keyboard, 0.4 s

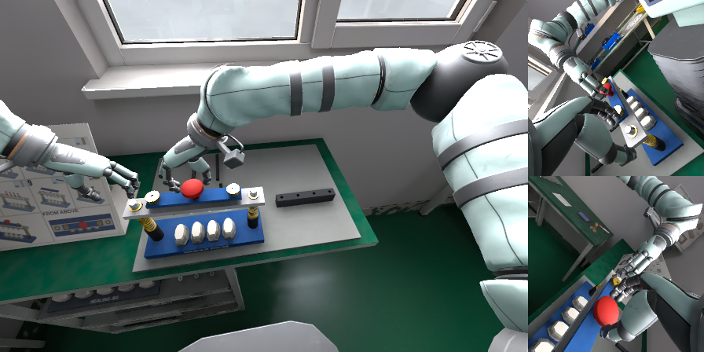R -138 325 257, 0 100 -1, -100 0 -10, 43, tips 6 11 104, 21 65 105, 6 68 106. L -281 328 233, 0 100 0, -97 0 -24, 48, tips 13 -9 104, 20 -70 105, 5 -69 105. Base. Head -9 41. Camera 551, 2 76 65, 100 -2 0

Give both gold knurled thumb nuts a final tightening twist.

R> d34 r12 w4 q1 z8 thumb 5 0 0 index -1 3 0 middle -1 1 0 L> d10 r2 w1 e1
